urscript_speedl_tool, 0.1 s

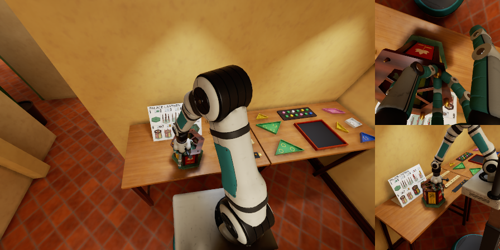R -30 781 430, 1 100 0, -89 0 45, 10, tips 0 -12 146, 90 -29 145, 8 11 146, -8 11 145, -89 -29 145. Base. Camera 1816, 0 76 65, 100 0 0

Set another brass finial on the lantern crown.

speedl(in_tool([0.000, 0.000, -0.010, 0.00, 0.00, 0.00]), a=5)
rq_move(255)
set_thumb([0.000, -0.100, 0.060])
set_index([0.000, 0.000, 0.000])
set_middle([0.070, 0.080, 0.060])
set_ring([-0.070, 0.070, 0.050])
set_little([0.000, 0.000, 0.000])
set_base([0.000, 0.000, 0.00])
